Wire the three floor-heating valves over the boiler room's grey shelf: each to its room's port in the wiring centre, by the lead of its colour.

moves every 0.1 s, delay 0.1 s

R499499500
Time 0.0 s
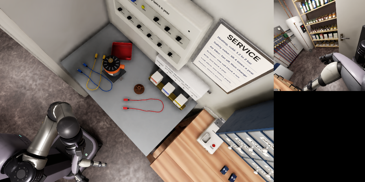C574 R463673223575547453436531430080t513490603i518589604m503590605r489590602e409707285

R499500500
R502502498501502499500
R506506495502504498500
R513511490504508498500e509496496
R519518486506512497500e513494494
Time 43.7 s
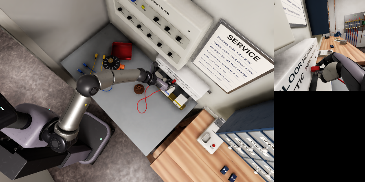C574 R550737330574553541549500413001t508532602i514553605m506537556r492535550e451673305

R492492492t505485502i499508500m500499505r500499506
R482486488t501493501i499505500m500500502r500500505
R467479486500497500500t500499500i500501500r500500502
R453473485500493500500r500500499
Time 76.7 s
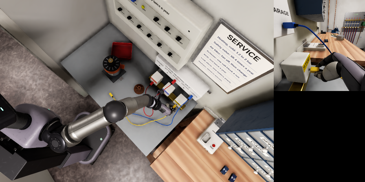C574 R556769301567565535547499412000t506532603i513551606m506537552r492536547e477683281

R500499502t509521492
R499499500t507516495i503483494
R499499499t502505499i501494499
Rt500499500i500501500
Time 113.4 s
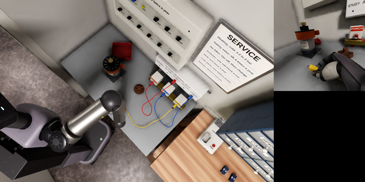C574 R463781321438557553565500576002t512529605i513551605m505537559r492534552e472686293

Rm500500497r500500498
R499497500
Rm500500497r500500498
hold
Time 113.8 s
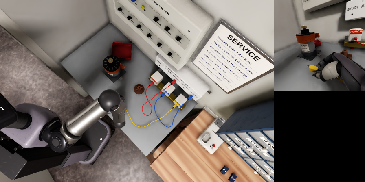C574 R463779320438557553565500576002t512529605i513551606m506537555r492534550e471684293

hold
R500495500501505500500
R503490500502510500500m500501499r500501499
R507485501503517501500
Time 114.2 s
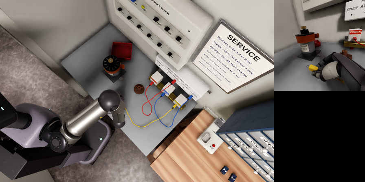C574 R463778321440557556568499573002t512529605i513551606m506537554r492534549e471683292

R511483502504521501500
R514482503505524500500
R516483503505525500500r500501499
R519483504505525499500
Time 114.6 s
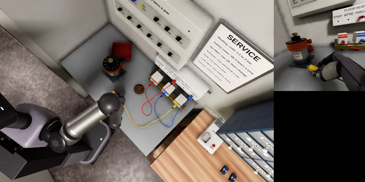C574 R468772322456553572584496554002t512529605i513551606m506538553r492535548e472680287

R520483504505525499500e501492489
R521483505505525499500
R522484506504526499500
R524483507503526499500
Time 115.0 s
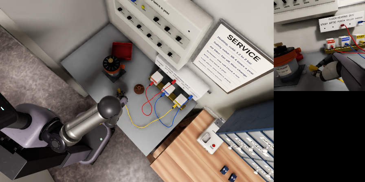C574 R476767324478549584596493529002t512529605i513551606m506538553r492536547e473677283

R526483507502526498500
R527482508500526498500
R528482508499526499500
R530481510498526500500
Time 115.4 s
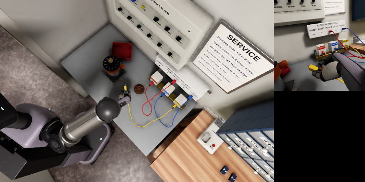C574 R486761326504549587600491500002t512529605i513551606m506538553r492536547e471672281

R532479510497526500500
R533477512495526501500
R534475513494525502500
R533472515493525503500t501511497
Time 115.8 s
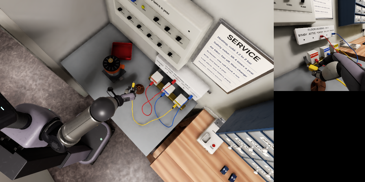C574 R498755330528553580596491472002t512529605i513551606m506538553r492536547e466665280

R532470517493525505500
R530468520493524506500
R529467523493523508500t501510497
R528470524494521509500
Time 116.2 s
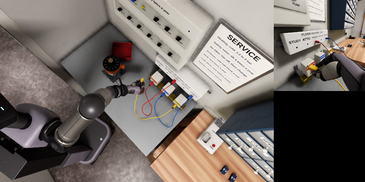C574 R509745335545561566585493448002t512530605i513551606m506538553r492536547e457659283

R527474524494519509500
R526480523495516509500
R524485521496514508500
R520491518497511507500t501511497i502489497
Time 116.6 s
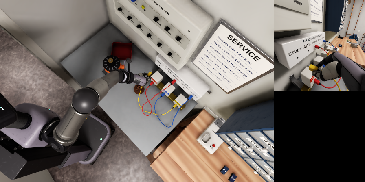C574 R518738342550569553574498433002t512530605i513551606m506538553r492536547e454659287

R517494516498509505500
R513496512t501512496i502487496
R510497510t501510497i501490497
hold
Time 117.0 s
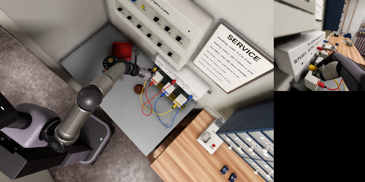C574 R524737347550572548569500428002t512530605i513551606m506538553r492536547e457663290

hold
R499499501500500500500
hold
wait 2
R501498502497502503500
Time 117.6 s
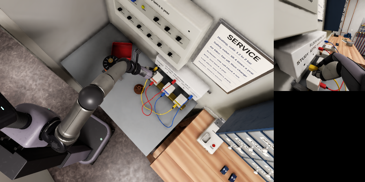C574 R524737348550572547569500427002t512530605i513551606m506538553r492536547e457663290

R503498505495503505500
R504498506495503505500
R504499506
R504499504
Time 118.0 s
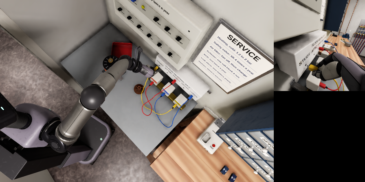C574 R526737349548577542567500425002t512530605i513551606m506538553r492536547e459666292

R503499504
R503499504
R502499504
R502499504i502489497
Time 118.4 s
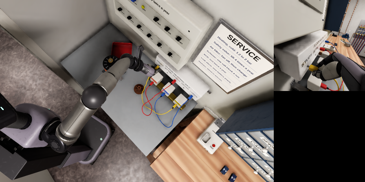C574 R527737350548577542566500425002t512530605i513551606m506538553r492536547e459667292

Rt502512496i502487496
Rt503514495i502485495
Rt504515495i503483494
Rt504516494i503482493r500501500
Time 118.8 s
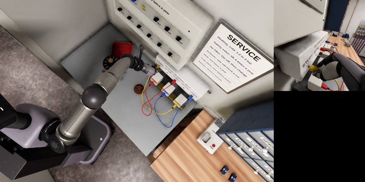C574 R527737350548577542566500425001t511530605i513552606m506538553r492536547e460667293

Rt505518493i504480492
R500500503500501500500t506528486i506471485
R500500506500503500500t508539475i508460472
R499500509500504500500t509540473i504459469
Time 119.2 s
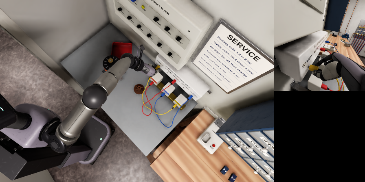C574 R528737351548577542565500424000t510532604i515551606m506538553r492537547e460668293

R499500511500506500500
R500500512500506500500i510458470
R501501513500506500500t512537475i510457469
R503501513500505500500
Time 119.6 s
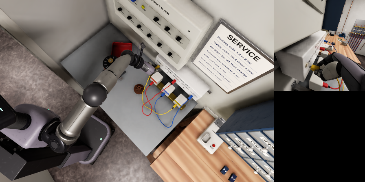C574 R528737352551577538560500420000t509536602i512555606m506538553r492537547e459671296

R504501512t512533478i512454468
R504502510500502500500
Rt510531480i512452467m500500499
hold
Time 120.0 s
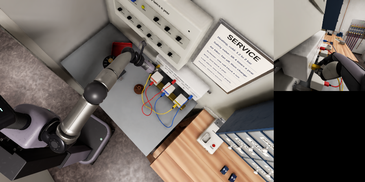C574 R528737354552577536557500418000t510538602i512557606m506538553r492537547e459674299

hold
R502501507
hold
Rt511526483i511455473
R500500503t511520489i509459480
R498499500t508514494i506469489
R499499498t502505498i501489498
